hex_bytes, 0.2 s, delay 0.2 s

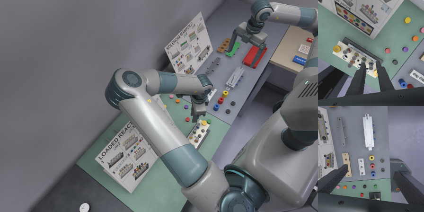R 407 772 774, 0 100 0, 66 0 -76, 128. L 160 908 503, 1 100 0, -10 0 100, 28. Base. Camera 1095, -1 85 53, 100 1 0

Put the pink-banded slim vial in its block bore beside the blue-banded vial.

8008008008008008000008C8A3380480C7FD658C2B800800800
